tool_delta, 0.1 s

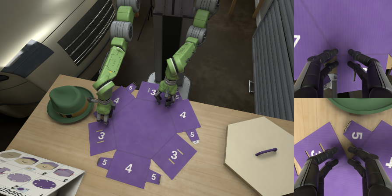R -277 844 437, -20 97 -13, 19 17 97, 24, tips 18 -20 147, 18 20 147, -18 20 147, -18 -21 147. L 42 843 532, -20 97 -15, -95 -16 28, 24, tips 18 20 146, 18 -20 147, -18 -19 147, -18 20 147. Base. Camera 868, -5 83 55, 100 6 0

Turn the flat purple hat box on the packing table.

R499505474500500500499t500499500i500501500m500501500r500500500 L516498478500500500501t500500500i500500500m500500500r500500500 B500500500
